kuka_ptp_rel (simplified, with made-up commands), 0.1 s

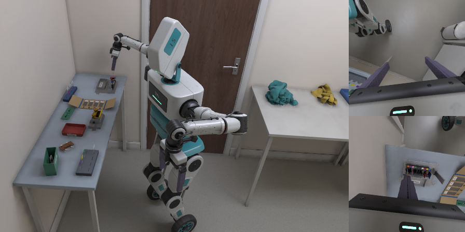R joints 95 123 -85 66 88 -86 -25, 84 -805 135, 17 -12 -98, 54 84 -1, 0. L joints 5 118 8 95 120 -99 8, 351 488 313, 0 0 -100, 0 100 0, 128. Torso joints 380. Base. Camera 837 1172 1262, -46 -66 -60, -85 52 7

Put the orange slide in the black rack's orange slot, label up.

R: PTP_REL {A1 0.03, A2 0.06, A3 -0.08, A4 0.19, A5 0.01, A6 0.06, A7 0.13}
